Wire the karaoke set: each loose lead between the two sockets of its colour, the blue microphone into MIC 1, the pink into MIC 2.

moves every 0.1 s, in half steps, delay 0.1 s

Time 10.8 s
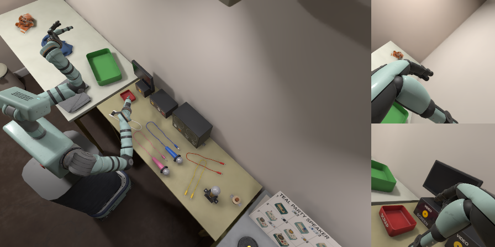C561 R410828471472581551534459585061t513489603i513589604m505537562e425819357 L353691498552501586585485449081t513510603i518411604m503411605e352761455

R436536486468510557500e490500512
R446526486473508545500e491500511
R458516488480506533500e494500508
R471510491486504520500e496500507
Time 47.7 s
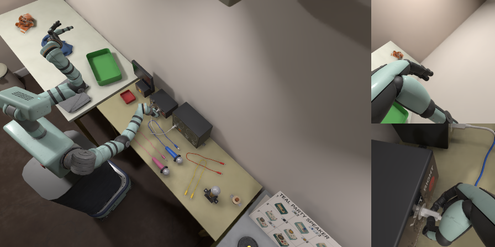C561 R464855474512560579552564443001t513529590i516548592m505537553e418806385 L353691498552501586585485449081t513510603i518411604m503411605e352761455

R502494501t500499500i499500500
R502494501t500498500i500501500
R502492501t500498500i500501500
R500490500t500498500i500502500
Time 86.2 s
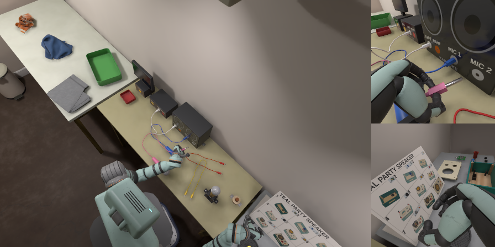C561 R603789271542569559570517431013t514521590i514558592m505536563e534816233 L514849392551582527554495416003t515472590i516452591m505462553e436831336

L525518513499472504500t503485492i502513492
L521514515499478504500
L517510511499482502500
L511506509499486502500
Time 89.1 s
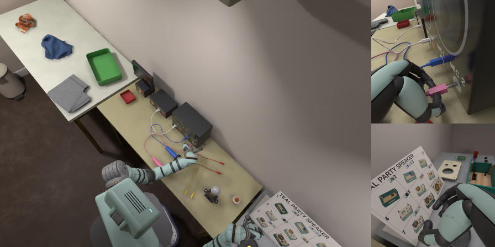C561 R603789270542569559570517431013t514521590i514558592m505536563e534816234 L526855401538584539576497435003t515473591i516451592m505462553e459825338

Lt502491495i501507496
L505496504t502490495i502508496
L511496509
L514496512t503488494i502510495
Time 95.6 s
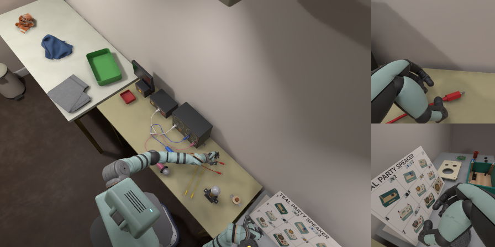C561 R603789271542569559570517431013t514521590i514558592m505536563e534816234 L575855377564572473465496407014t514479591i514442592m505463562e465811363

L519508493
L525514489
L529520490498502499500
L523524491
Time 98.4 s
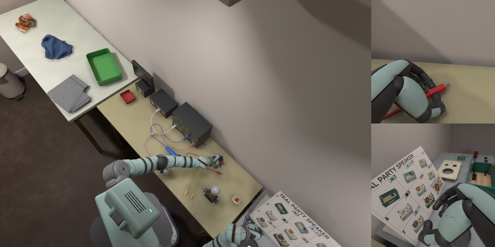C561 R603789270542569559570517431013t514521590i514558592m505536563e534816234 L584863374564571471464495407003t515473590i516452591m505463556e478807355

L499502507
L499502510m500500498
hold
hold
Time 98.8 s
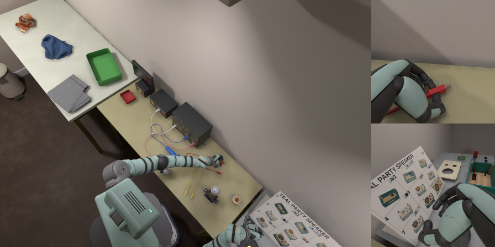C561 R603789270542569559570517431013t514521590i514558592m505536563e534816234 L584863375565571471464495407003t514473590i516453591m505462554e479806355

hold
hold
L497490503t502489496i501506497
L497478503500498500500t502485492i502510494
L497460500500496500500t503487493i502509494
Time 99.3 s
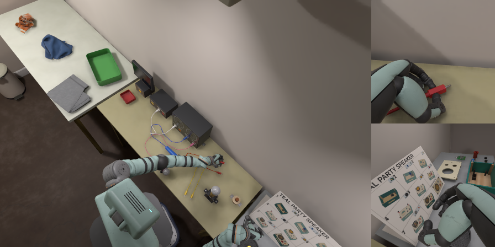C561 R603789270542569559570517431013t514521590i514558592m505536563e534816234 L584862375564571472464495407003t514473590i515452591m505463553e478806355

L493446496501492498500t502490496i501507496m500500499
L480436496503486500500t502493497i501506497e470514517
L461428496503482500500t502491497i501507497e460522516
L444426495501482498500t503490496i502509496
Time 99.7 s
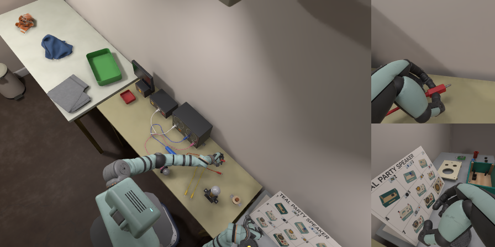C561 R603789271542569559570517431013t514521590i514558592m505536563e534816234 L583852375566571477470496405002t514472590i515452591m505462553e473808359

L431426494503480500500t503488495i502510495
L424430494504478498500t503487493i502512493
L420432495504478498500t503485492i502513492
L418436498504478501500i501514491e460530479
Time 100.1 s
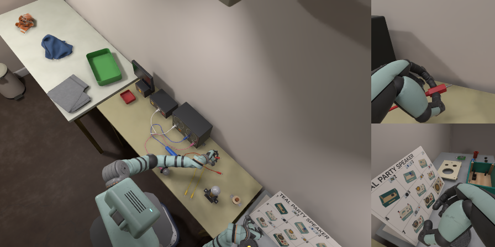C561 R603789271542569559570517431013t514521590i514558592m505536563e534816234 L566834374570571490487499401002t514471590i517452592m505463552e458819357

L418440501504478501500t503484491e464526477
L416444510503476500500e467524474
L414448519503476500500
L416456528504476501500
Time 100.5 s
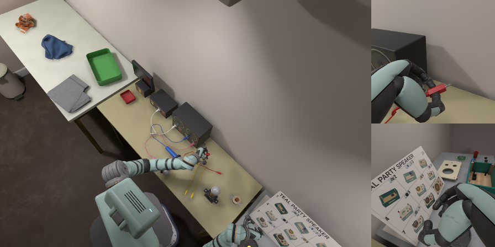C561 R603789271542569559570517431013t514521590i514558592m505536563e534816233 L550823376570571502502501400001t514471590i516452591m505463552e451823353

L417462537504476501500
L416468544503476503500e470510493
L418476551503476503500e467506501
L420480558504478501500e468506504
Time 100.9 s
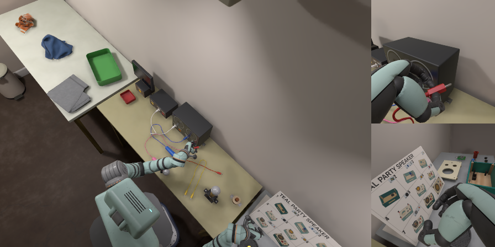C561 R603789270542569559570517431013t514521590i514558592m505536563e534816233 L531814384568571516520503402001t514471590i516452591m505463552e444827349

L423484563504478501500e468504507
L423488566503478503500e467500511
L425490567503478503500e467498514
L426490566503478503500e469498515
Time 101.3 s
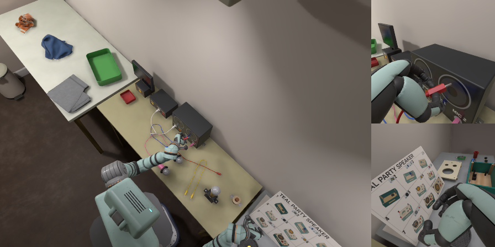C561 R603789271542569559570517431013t514521590i514558592m505536563e534816233 L514811398564571529535506407001t514471590i516452591m505463552e436827351

L429490563503480503500e471496515
L434490557503480503500e473494514
L442490550504482501500t503486493i502513493e477494515
L452492541502486501500t503488494i502511494e481496513
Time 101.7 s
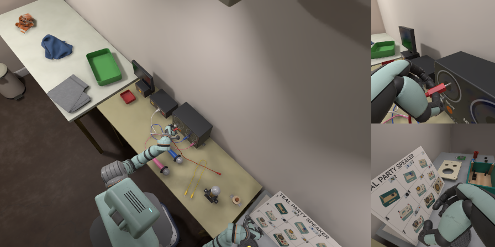C561 R603789271542569559570517431013t514521590i514558592m505536563e534816233 L498809413557572539549508413001t514471590i516452591m505463552e429827354

L462494533502490501500t503492497i501507497
L472494524502492501500t503493497
L480494514502494501500
L489494507i501507496
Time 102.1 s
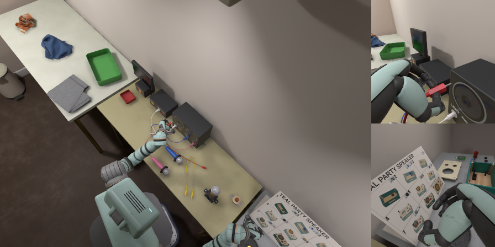C561 R603789271542569559570517431013t514521590i514558592m505536563e534816233 L489809421553572545556510418002t515472591i516452592m505463552e426826356

hold
hold
hold
hold
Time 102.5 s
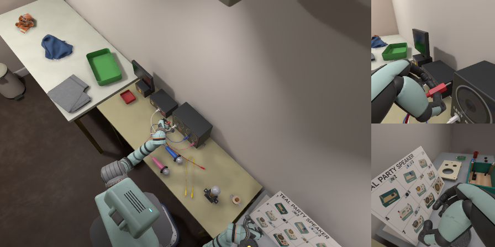C561 R603789271542569559570517431013t514521590i514558592m505536563e534816233 L488808422553572546557510419002t516472591i516452592m505463552e425825357

L500498497
hold
L498496496
hold
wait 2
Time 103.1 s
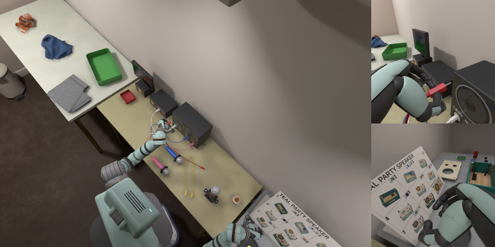C561 R603789271542569559570517431013t514521590i514558592m505536563e534816233 L488808422553572546557510419002t516472591i516452592m505463552e425826356

L501508498
L504522498500498503500
L507538498500498506500e487500500
L510552498500500506500e483500499
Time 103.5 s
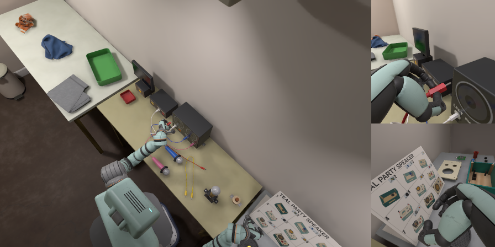C561 R603789271542569559570517431013t514521590i514558592m505536563e534816233 L489812422551572546558511419002t516472591i516452592m505463552e425826356

L514566499499498507500e485500496
L517580499498498509500e491500495
L518590497499498510500t501491496i501508495e497502495
L518596497499498510500t501490495i502509494e503504497
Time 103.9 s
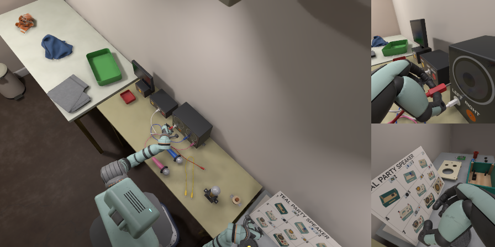C561 R603789271542569559570517431013t514521590i514558592m505536563e534816233 L493832422545576547558515420002t516472591i515452592m505463552e421826355

L516590500499498510500t501488495i502510494e508502499
L516578503499498510500t502487494i503512493e514500502
L519560511499500507500t502486493i502513492
L521540518499500504500t503484492i503514491
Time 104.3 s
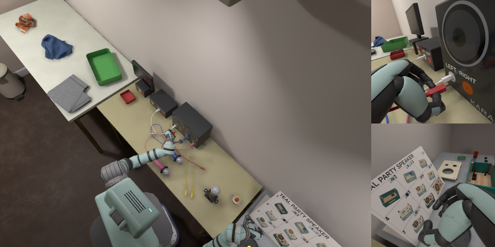C561 R603789271542569559570517431013t514521590i514558592m505536563e534816234 L496849423539579548558519421001t515471591i515452591m505463552e423826355

L520522517499500504500
L515512513
L508504506t503486493i503513492
L503496500500500500500t502491496i502509495
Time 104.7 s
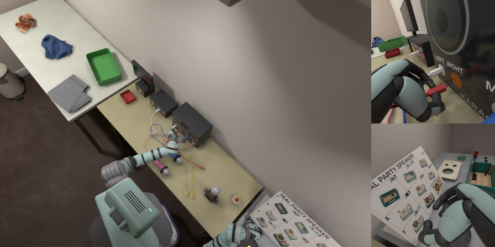C561 R603789271542569559570517431013t514521590i514558592m505536563e534816234 L500855427537580547558520421001t515471591i516452592m505463552e429825357

Lt502493497i502507496
L497496497i501507496
hold
hold
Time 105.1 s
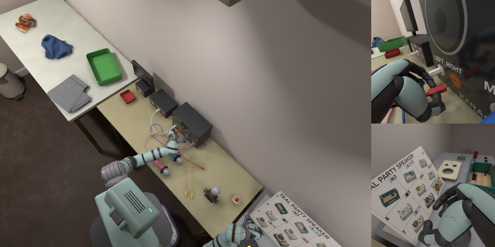C561 R603789271542569559570517431013t514521590i514558592m505536563e534816234 L500854426537580547558520421002t515472591i516452592m505463552e429825357

hold
hold
L502498501503500497500
L503498503506498492500
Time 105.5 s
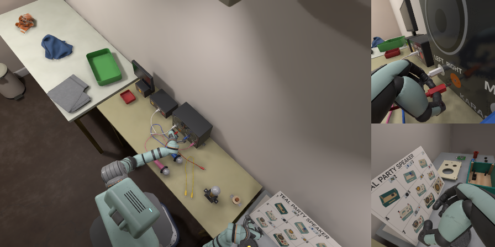C561 R603789271542569559570517431013t514521590i514558592m505536563e534816233 L501855427537580547558520421002t515472591i515452592m505463552e429825357

L503496503508498491500
L502496501508500491500
L502498501
L503498503
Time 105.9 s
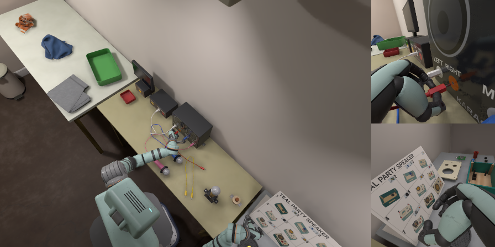C561 R603789271542569559570517431013t514521590i514558592m505536563e534816233 L502855428541575552559521422002t515472591i515452592m505463552e429825357

L505496504
L503496503
L503496503
L503496503
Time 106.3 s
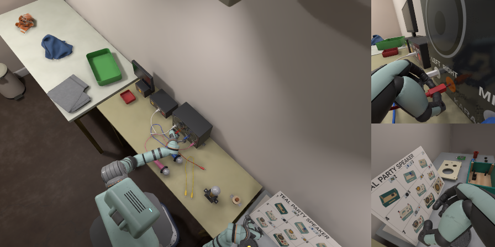C561 R603789271542569559570517431013t514521590i514558592m505536563e534816233 L503855429541575552559521422002t515472591i515452592m505463552e430825358

L503496503
L505498504
Lt502491496i502509495
Lt502489495i502510494
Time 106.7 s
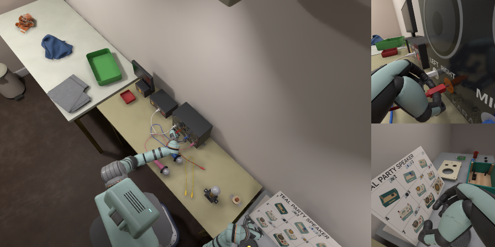C561 R602789271542569559570517431013t514521590i514558592m505536563e534816233 L503855429541575552560521422002t515472591i515452591m505463552e431825358

Lt502488494i502511493
Lt502486493i502513492
L502496501t503483490i503516489
L506496500t503480488i502520485
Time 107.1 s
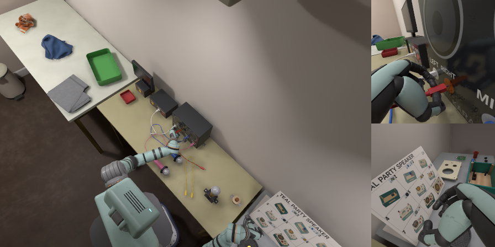C561 R602789271542569559570517431013t514521590i514558592m505536563e534816233 L503855430541575552560521422002t515471590i518451592m505463552e431825358

L509496502t504480488
L510496503
L510498503
L512498505
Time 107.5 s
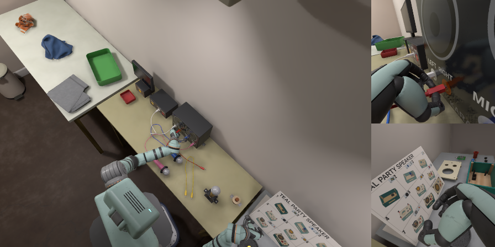C561 R602789271542569559570517431013t514521590i514558592m505536563e534816233 L504854430541575552560521423001t514471590i515452591m505463552e432824359

L513498506
L513498506e511492512
L513498506
L515498507
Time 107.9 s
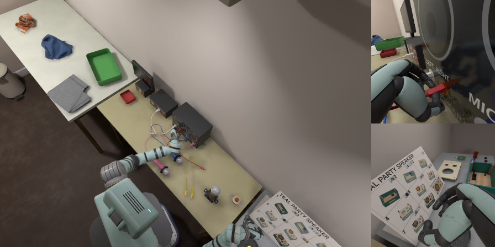C561 R602789271542569559570517431013t514521590i514558592m505536563e534816233 L505855431541575552560521423001t514471590i515452591m505463552e433824360

L516496509t503480487i504519487
hold
L515498507
hold
hold
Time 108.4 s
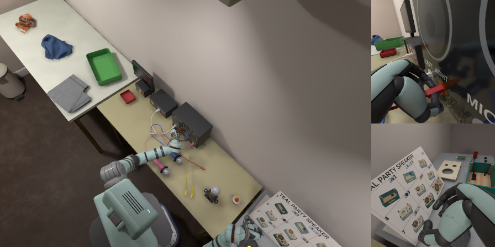C561 R602789270542568559570517431013t514521590i514558592m505536563e534816233 L506854431541575552560521423001t513471590i515451591m505463552e434823360

L507498501
L500496497
L497498495
L495498493
hold
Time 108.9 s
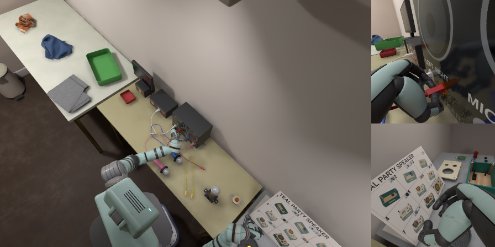C561 R603790271542569559570517431013t514521590i514558592m505536563e534816233 L505855431541575552560521423001t513470590i515451592m505463552e433824360

hold
hold
L498496496
Lt502485491i503516490
L500496497t501495497i501506497
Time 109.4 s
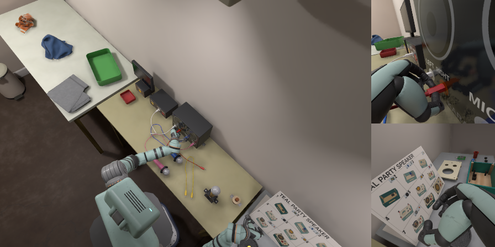C561 R603789271542569559570517431013t514521590i514558592m505536563e534816233 L505855431541575552560521423001t514470590i515451592m505463552e433824360

L503496500t500501500i500499500
L503494500t500502500
L501492498t500502500i500498500
L500490500t500502500i500498500
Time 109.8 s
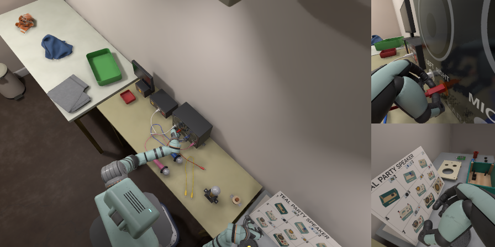C561 R602789271542569559570517431013t514521590i514558592m505536563e534816233 L505854431541575552560521422004t514472590i515450592m505463552e433824360

L498488499t500505500i499494499m500500502
L497490497t500507501i499492499m500500505
Lt500505501i499494500m500502506
Lt500502500m500501506
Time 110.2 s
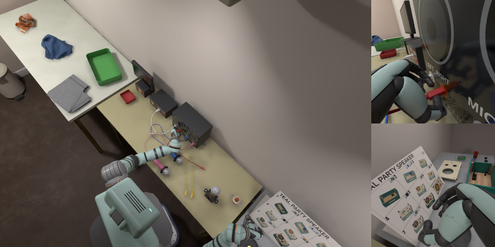C561 R603789271542569559570517431013t514521590i514558592m505536563e534816233 L505853431541575552560521422012t514478591i514443591m505463555e433824360

Li499500500m500500505
L498494499i500501500
L497484497m500500502
L494474495500502500500
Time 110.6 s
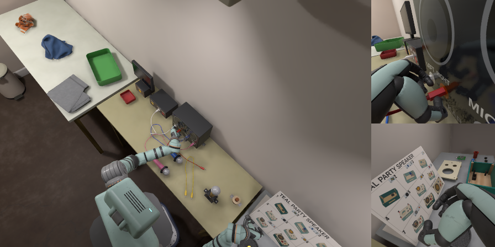C561 R603789271542569559570517431013t514521590i514558592m505536563e534816233 L505852431541575552560521422013t514479590i514442592m505463561e433824360

L491464492500510500500m500500501e475496511
L489458491500518497500e459492518
L490458484498524496500
L494462474497530497500
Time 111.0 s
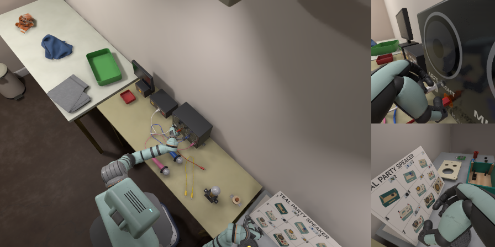C561 R603789271542569559570517431013t514521590i514558592m505536563e534816233 L504845429547575547552520417013t514479590i514443592m505463562e427823361

L499468460497534497500
L503472450497536497500
L508476444497538497500e449478517
L511482441497538497500e454474521
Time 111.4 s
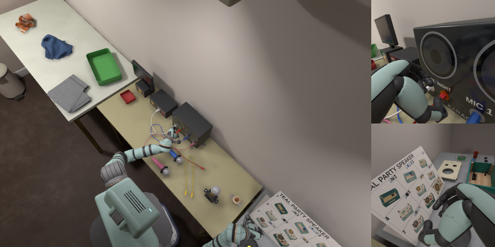C561 R603789271542569559570517431013t514521590i514558592m505536563e534816233 L504838419559575531529517406013t514478590i514443592m505463562e415821363

L510486438497538497500e458476519
L510488438494538498500e463476519
L510490438494538498500e468472520
L512490437496538499500e473470522
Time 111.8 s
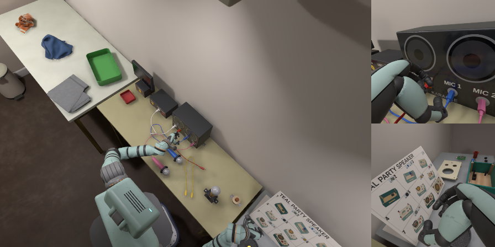C561 R603789271542569559570517431013t514521590i514558592m505536563e534816234 L507836405566575511501514401013t514479590i514443592m505463562e406816367

L512494437496538499500e478470523
L510494438496536499500e482468527
L512494437494538500500
L512496437494538500500
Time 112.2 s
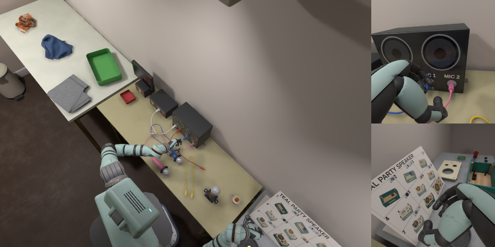C561 R603789271542569559570517431013t514521590i514558592m505536563e534816233 L510835388565575487469511405013t514479590i514443592m505463562e400807374

L512496437496538499500
L513498438496538499500
L513498438494538500500
L512500437494538500500
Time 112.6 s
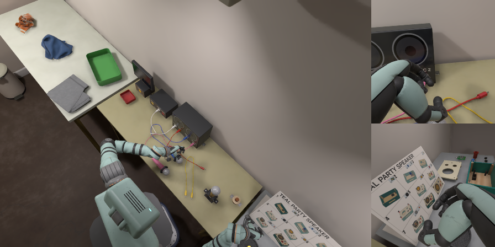C561 R603789271542569559570517431013t514521590i514558592m505536563e534816234 L513835375560574469447508416013t514479590i514443592m505463562e400803377

L513502438496538502500
L513504438496538502500
L513506438495538503500
L513506438495538503500e548466536
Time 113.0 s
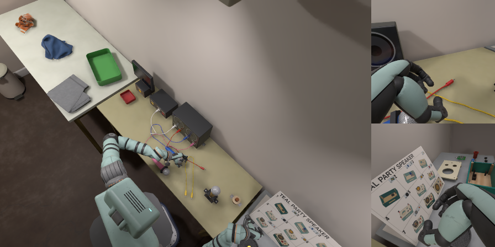C561 R603789271542569559570517431013t514521590i514558592m505536563e534816234 L515836361547573451425505434013t514479590i514443592m505463562e404798384

L513510441497538503500e553468534
L513514441497538503500e559472529
L513520441497538503500e566472527
L512524442497538503500
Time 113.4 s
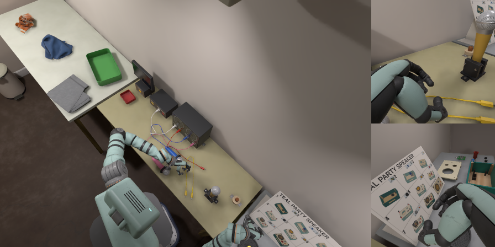C561 R603789271542569559570517431013t514521590i514558592m505536563e534816233 L518840345527573437408501462013t514479590i514443592m505463562e418790391

L512528445496538505500
L511528447496536505500
L509528452499534504500
L508530460500530503500
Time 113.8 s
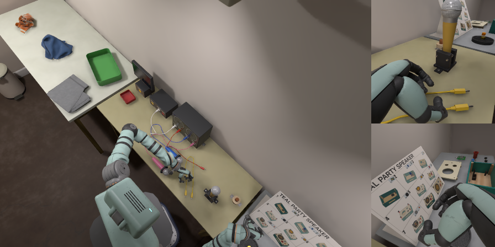C561 R603789271542569559570517431013t514521590i514558592m505536563e534816233 L519847333506571430401498488013t514479590i514443592m505463562e438783395

L505530473500526503500
L500526484502520504500
L498520493503514503500
L496514492500510503500
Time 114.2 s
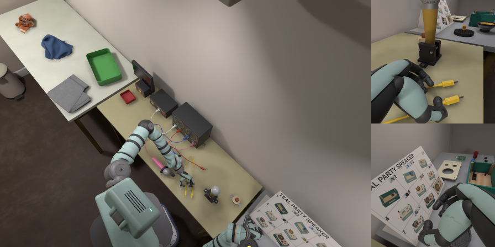C561 R603790271542569559570517431013t514521590i514558592m505536563e534816234 L520854329495571430400496504013t514479590i514443592m505463562e460770393

L495506496500506503500
hold
hold
hold
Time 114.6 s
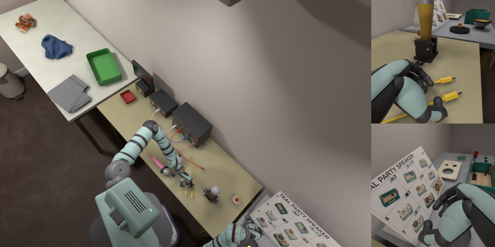C561 R603789271542569559570517431013t514521590i514558592m505536563e534816234 L520855329492571430400495506013t514479590i514443592m505463562e464768392

L499502489
L498510480
L498518475501502498500
L497522469
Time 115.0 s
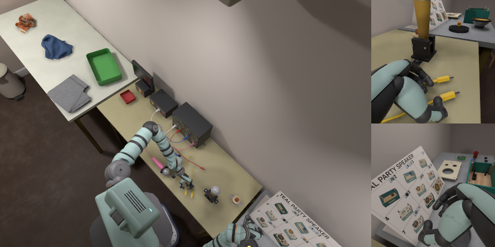C561 R603789271542569559570517431013t514521590i514558592m505536563e534816233 L520857326492572431400495507013t514479590i514443592m505463562e463773391

L498522475
L497522485
L496518489
L498510493
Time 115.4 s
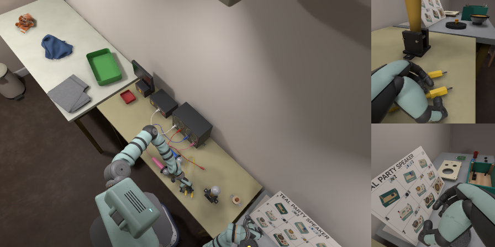C561 R603789271542569559570517431013t514521590i514558592m505536563e534816234 L519862322492572431400495507013t514479590i514443592m505463562e462779389

L497504497500500500500
hold
Li499499501
L497502497t501495500i500504501
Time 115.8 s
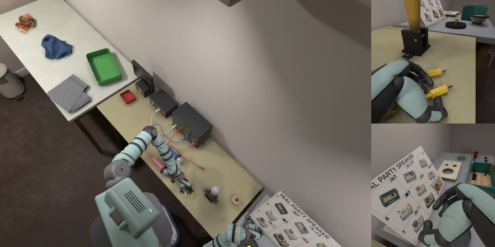C561 R603789271542569559570517431013t514521590i514558592m505536563e534816233 L520863322492572431400496507013t514478590i515443591m505463562e462780389

hold
Li500504501
Li500504501
Li500504501
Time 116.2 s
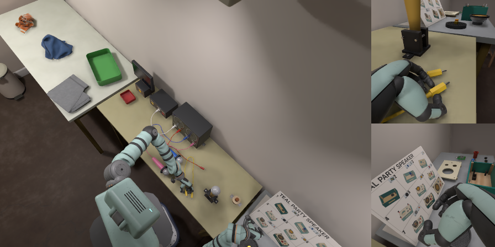C561 R603789271542569559570517431013t514521590i514558592m505536563e534816233 L520863322492572431400496507007t515474591i515446591m505463562e462780389

Lt500498500i500504501
Lt500503500i500505500
Lt500500499i500501499
Lt500496498i500504498m500500498
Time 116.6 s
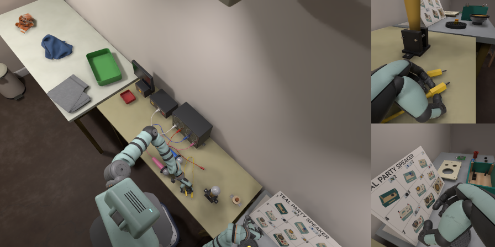C561 R603789271542569559570517431013t514521590i514558592m505536563e534816233 L520863321492572431400496507006t515475591i515450591m505463562e462780389

Lt501492496i501505497m500500497
Lt501492497i501506498
Lt501492497i501506498m500500497
hold
